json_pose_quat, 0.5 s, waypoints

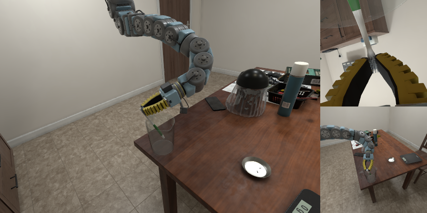R 679 -317 211, -40 -85 -35, 91 -42 -1, 8. Camera 1120 -602 522, -67 55 -50, 67 74 -8
{"arm": {"position": [0.679, -0.317, 0.211], "rotation": [0.305, 0.690, 0.443, -0.484], "gripper": 0.008}}

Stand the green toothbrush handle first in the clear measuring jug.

{"arm": {"position": [0.680, -0.316, 0.166], "rotation": [0.317, 0.683, 0.448, -0.483]}}
